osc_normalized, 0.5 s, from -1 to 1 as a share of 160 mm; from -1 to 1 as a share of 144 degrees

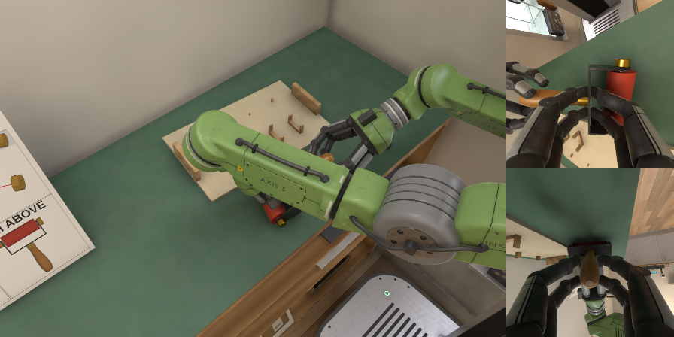R 377 114 88, 28 80 -53, -93 36 4, 23, tips 18 -20 147, 18 19 147, -18 19 147, -18 -20 147. L 404 192 51, -16 -54 -83, 29 77 -56, 0, tips 18 6 146, 18 -7 145, -18 -6 146, -18 6 146. Base. Camera 118 552 712, 44 -41 -80, -67 -74 1

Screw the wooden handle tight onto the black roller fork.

[0.006, 0.013, -0.003, -0.082, -0.231, 0.154, 0.79, 0.000, 0.030, 0.000, 0.000, -0.032, 0.000, 0.000, -0.034, -0.001, 0.000, 0.031, 0.001, 0.000, 0.000, 0.000, 0.000, 0.000, 0.000, 1.00, 0.000, 0.000, 0.000, 0.000, 0.000, 0.000, 0.000, 0.000, 0.000, 0.000, 0.000, 0.000, 0.000, 0.000, 0.000]
